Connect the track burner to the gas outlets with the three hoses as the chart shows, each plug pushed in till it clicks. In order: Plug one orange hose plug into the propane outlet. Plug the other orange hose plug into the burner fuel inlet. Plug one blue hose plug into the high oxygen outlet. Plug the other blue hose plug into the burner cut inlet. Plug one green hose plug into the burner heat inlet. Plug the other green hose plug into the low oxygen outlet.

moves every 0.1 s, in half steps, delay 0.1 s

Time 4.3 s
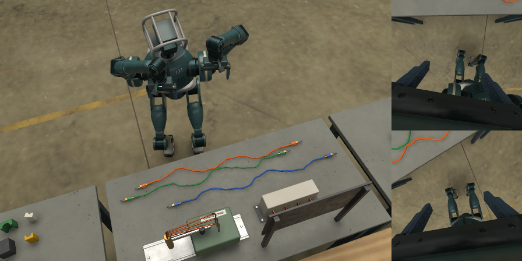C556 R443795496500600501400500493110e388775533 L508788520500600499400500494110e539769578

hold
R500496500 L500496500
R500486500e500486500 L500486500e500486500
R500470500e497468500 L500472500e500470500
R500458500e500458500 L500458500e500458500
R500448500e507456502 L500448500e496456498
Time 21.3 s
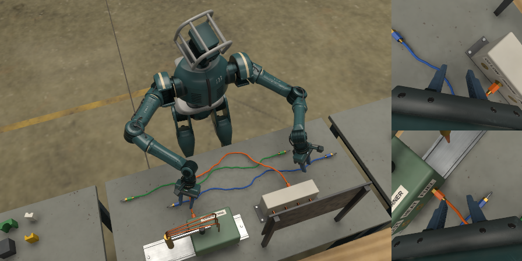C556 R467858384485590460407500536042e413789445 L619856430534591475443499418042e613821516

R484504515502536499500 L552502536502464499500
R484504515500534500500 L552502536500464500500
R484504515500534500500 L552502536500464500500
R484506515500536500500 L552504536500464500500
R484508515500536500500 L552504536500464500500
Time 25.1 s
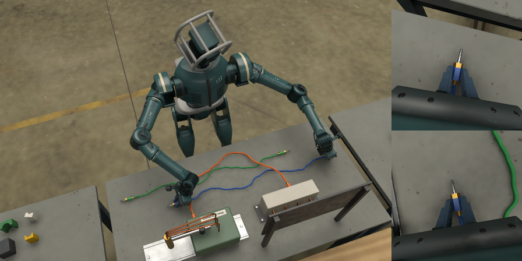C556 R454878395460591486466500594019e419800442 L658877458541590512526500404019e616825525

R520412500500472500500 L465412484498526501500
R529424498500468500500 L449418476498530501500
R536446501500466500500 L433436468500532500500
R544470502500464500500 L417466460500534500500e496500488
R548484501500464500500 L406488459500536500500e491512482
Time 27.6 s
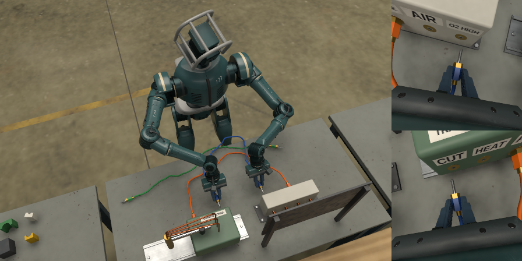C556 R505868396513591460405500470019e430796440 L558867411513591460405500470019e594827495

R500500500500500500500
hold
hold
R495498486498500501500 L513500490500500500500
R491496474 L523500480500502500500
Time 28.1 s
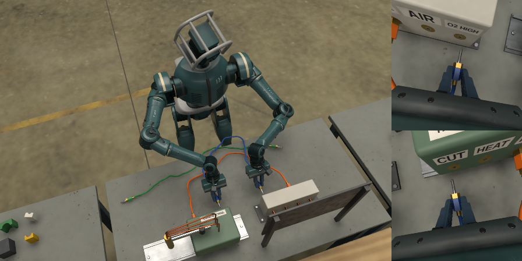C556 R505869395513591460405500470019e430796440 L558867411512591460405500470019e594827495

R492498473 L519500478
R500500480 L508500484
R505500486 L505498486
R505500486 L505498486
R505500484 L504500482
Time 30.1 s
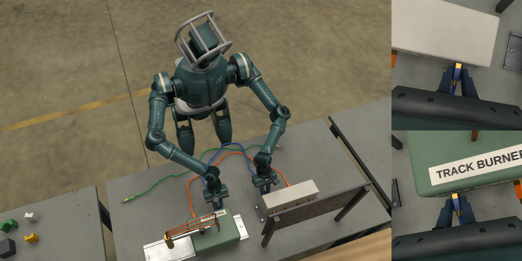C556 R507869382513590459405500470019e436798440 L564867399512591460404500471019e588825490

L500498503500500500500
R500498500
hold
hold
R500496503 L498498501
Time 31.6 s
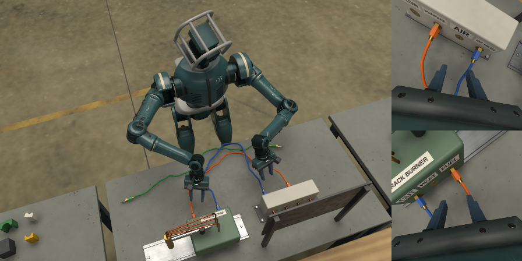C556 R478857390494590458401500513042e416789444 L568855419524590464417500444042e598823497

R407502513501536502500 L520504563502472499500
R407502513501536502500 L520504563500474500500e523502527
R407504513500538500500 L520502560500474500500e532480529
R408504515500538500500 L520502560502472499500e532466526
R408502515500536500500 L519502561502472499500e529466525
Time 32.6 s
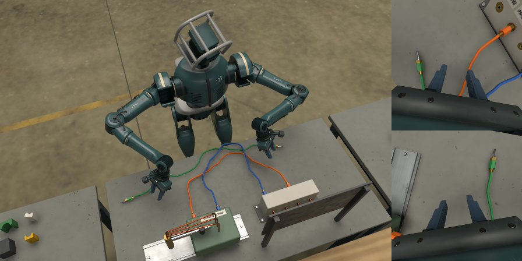C556 R429858398469590471431500573042e389790458 L578857452538590480455499411042e613814513

R406512516500536500500 L518512564501472502500
R406516519500536500500 L520516565500472500500e518494537
R403524521500536500500 L519526568502472499500e519492538
R405528520500536500500 L518530567500474500500e513498538
R422524516500530500500 L512526556501478502500
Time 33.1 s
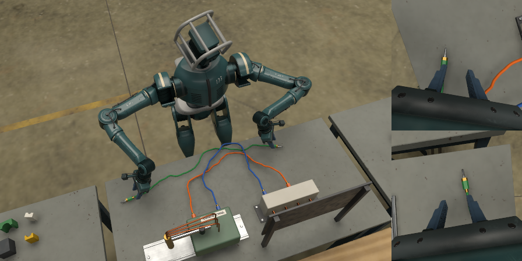C556 R403863402461591483460500592042e378795467 L583862470542590491479500402042e618810522

R446518511500520500500 L510520540501484502500
R472510506501510502500 L506512521
hold
R500500500
hold
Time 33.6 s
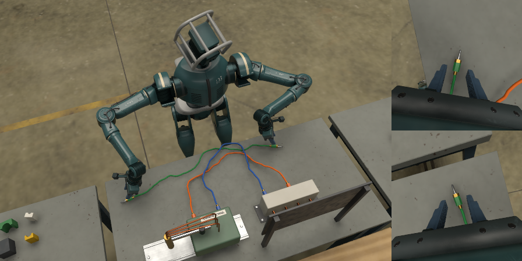C556 R393866404459590488472500596042e375797471 L585866477542591495488500401042e620811528

R500506500500498500496 L502506499500500500496
R502534499500486500500 L508534494
R502564496499474498500 L514560492502502499500
R499564496500478500500 L512560493
R499546496500490500500 L508544497500502500500
R499534496 L506532498
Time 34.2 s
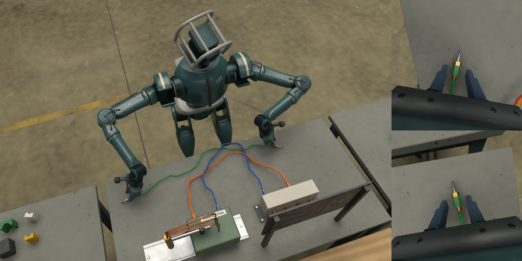C556 R393876404461591483460500592038e375800471 L587875476542590495487501401038e620814528

R496528498 L506526501
R497516500 L503516500
L500506500
R500500500500498500500
hold
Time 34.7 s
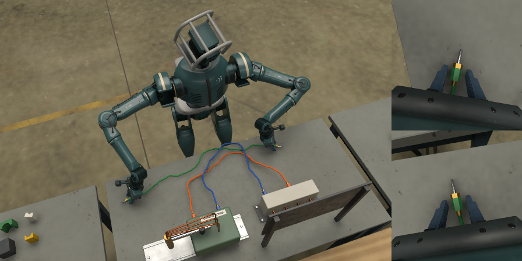C556 R393882403461591483459500591038e376801470 L588881476542591495487500401038e619816529

hold
R500500500500500500462 L500500500500500500462
hold
hold
hold
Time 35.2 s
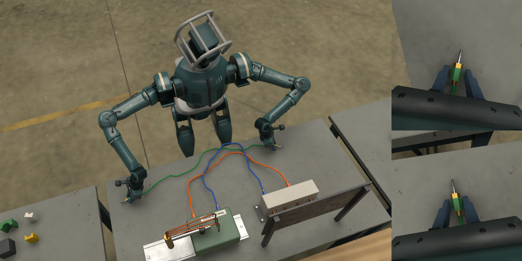C556 R393882403462591482458500591023e376801470 L588881476542591495487500401029e619816529

hold
hold
R503496500 L502496499500502500500
R509474498500494500500 L502480493500506500500
R518448497500488500500 L503460488500512500500
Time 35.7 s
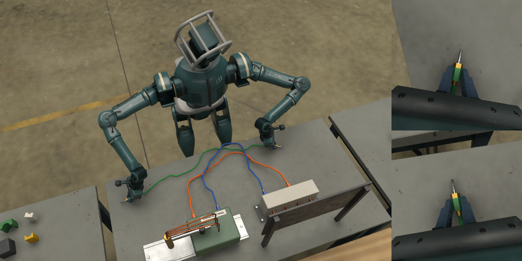C556 R393881403462591482458500591019e376801470 L588881476542591494486501401019e620816529

R526422495500482500500 L505444481500518500500
R536410495500476500500 L508438474500524500500
R554420492500470500500 L511450464498528501500
R573440490500466500500 L513468460498530501500
R592468488501464502500 L515482456500528500500
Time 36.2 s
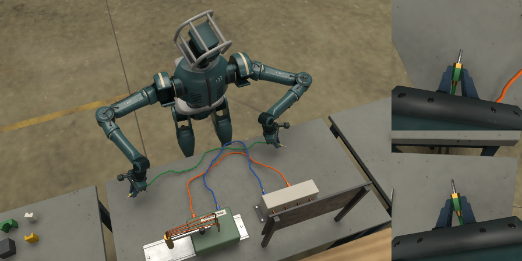C556 R404861402467591474439501579019e374798473 L590867469540591485466500406019e621811531

R600488487500464500500 L513490455500528500500
R603500487502462499500 L513496455500530500500
R604500489502462499500 L513500455498530501500
R607500489500464500500 L513500455498528501500
R607500489500464500500e549484458 L513500455499528498500
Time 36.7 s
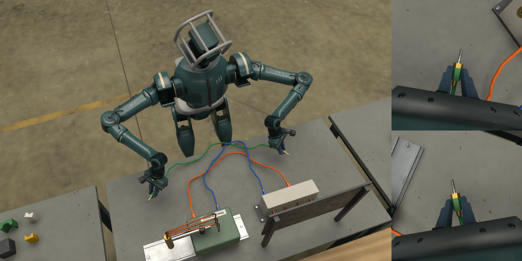C556 R430859399477591465416500554019e382794463 L594865457534591476442500419019e621809530

R604500489499464498500e551484461 L512500456499530498500e497492492
R604498489499464498500 L513500458500530500500
R604498489500462500500 L515498456498528501500
R606500490500462500500 L513500455498528501500
R606500490500464500500 L512500456500528500500
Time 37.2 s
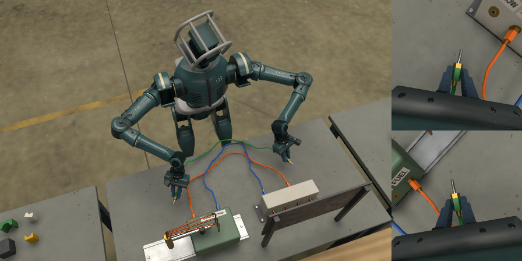C556 R459859396490591459403500523019e397791452 L598865445527590467422500437019e620808529

R604500491500464500500 L512500456500528500500
R598502491500462500500 L512500453500528500500
R590510490499462498500 L514502452500528500500
R568528486500464497500 L515504451500526500500
R546542485500466500500e529518488 L514508452498524501500
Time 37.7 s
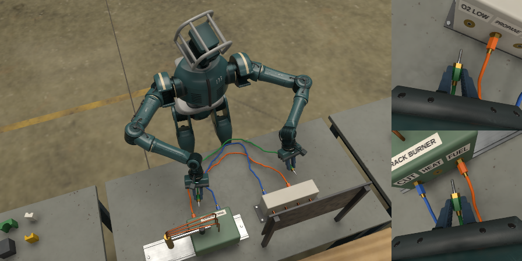C556 R485860393505591458401500489019e413792444 L601866432518591462409500459019e619809524

R528542487500472500500 L511508462498518501500
R517532490500480500500 L507506472499512498500
R505518494500490500500 L505502486499506498500
R500506497500496500500
hold
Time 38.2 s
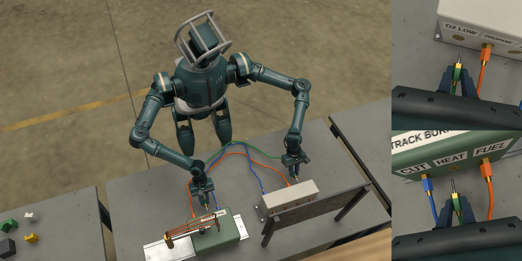C556 R490869390513591460405500470019e418797442 L604867425513590459404500471019e617810519

hold
R494498489497500500500 L512500493501502502500
R491498479497498500500 L524502485
R495500476 L520502483501502502500
R501500482 L511500484
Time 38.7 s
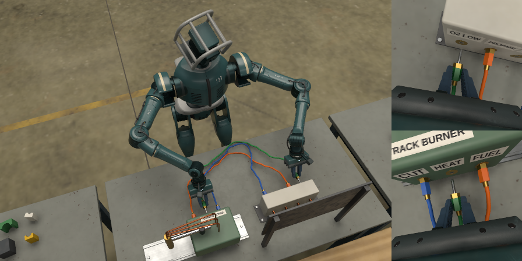C556 R489868388513590459405500469019e417797443 L607868423512591460404500471019e616810519

R505500486 L504498485
R505500486 L504498485
R505500484 L507500482
R507498480 L509500478
R508498474 L506500475
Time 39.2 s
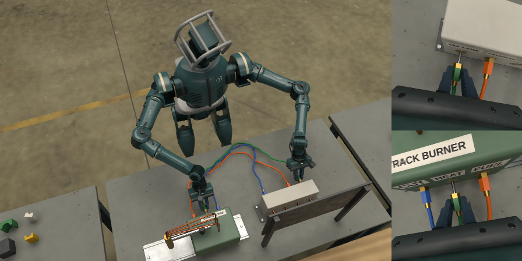C556 R490869383513590459405500469019e420798442 L608868418511591460404499472019e615810515

R508498471 L507500472
R510498467 L509500466
R510498467 L511500464
R510500467 L511500464
R508500474 L507500472
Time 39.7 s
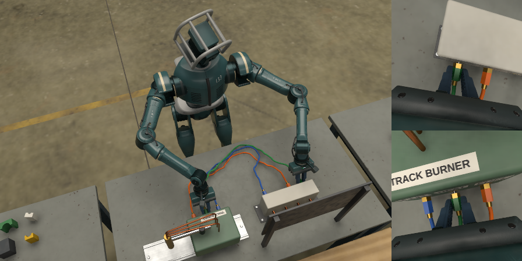C556 R492869378513591460405500469019e425799441 L610868413511592462404500472019e611811509

R503500488 L502500486
R500500497 L501500494
R500498503 L498498501
R498498507 L496498505
R498498507 L496498505
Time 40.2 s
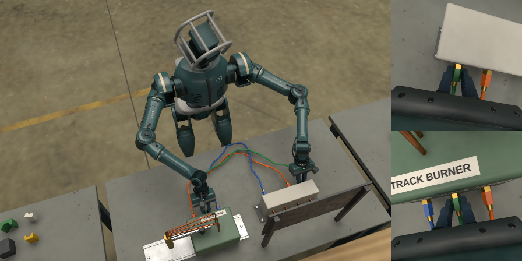C556 R492869377513590459405500469019e425799441 L610868413511591461404500471019e611811509

R498498507
hold
R498498507500500500500 L496498505
hold
R499498508500500500523 L496498505500500500523
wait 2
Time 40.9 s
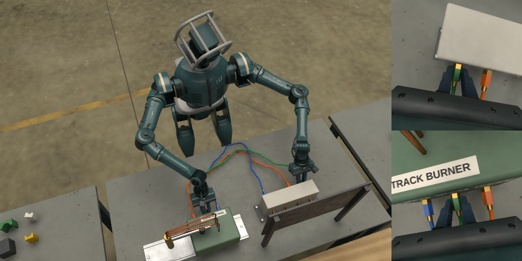C556 R492869378514590458405500469023e424799441 L610868413512591460404500471022e612811510

hold
R500502500
hold
R498494504 L500494503
R495462514501500502500 L496462515
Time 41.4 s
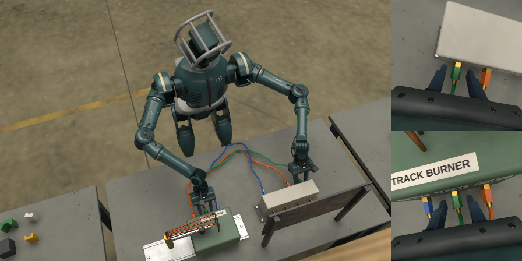C556 R492868379514590458405500469042e423799441 L610867414512591460404500471042e612810511

R492426529503500500500 L492426529
R487410545 L487410545
R481416555 L483414553
R480422560e457452523 L482420559
R481424565 L480424563
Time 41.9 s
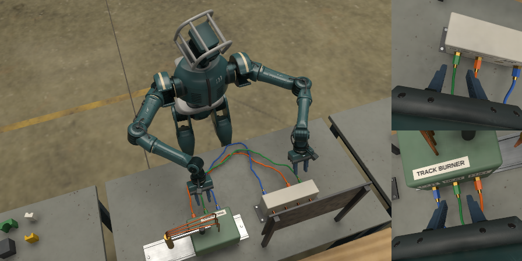C556 R489851387514590459405500469042e415790444 L607850422512591459404500471042e617804518

R480426566 L480424566e517468550
R482430562 L482430562
R487456540 L489458538
L497486512
hold
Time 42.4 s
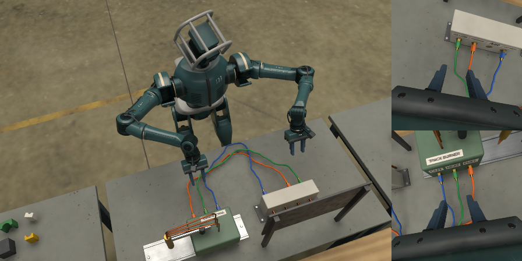C556 R484833403514590459405500469042e406781450 L603832438512590459404500471042e621797530

hold
L498500501
hold
hold
hold
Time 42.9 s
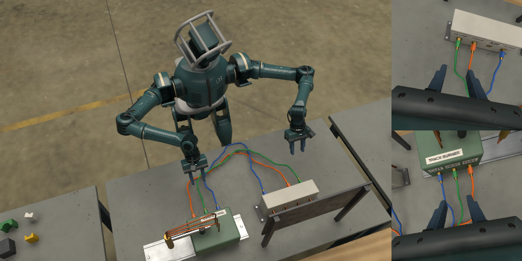C556 R484834403513590460405500469042e406781450 L602832438512591460404500471042e621797530

hold
hold
hold
hold
hold
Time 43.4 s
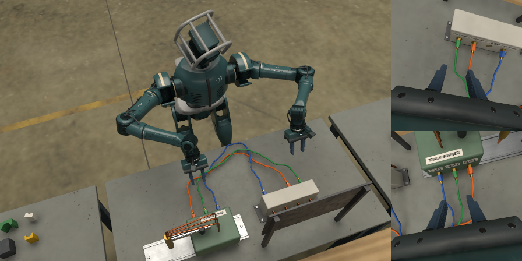C556 R484834402513591460405500469042e406781450 L602832438512591460404500471042e621797530

hold
hold
hold
hold
hold
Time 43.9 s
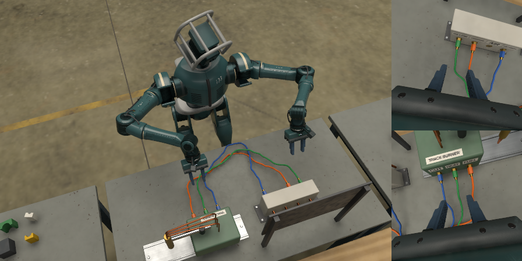C556 R484834402513591460405500469042e406781450 L602832438512591460404500471042e621797530

done
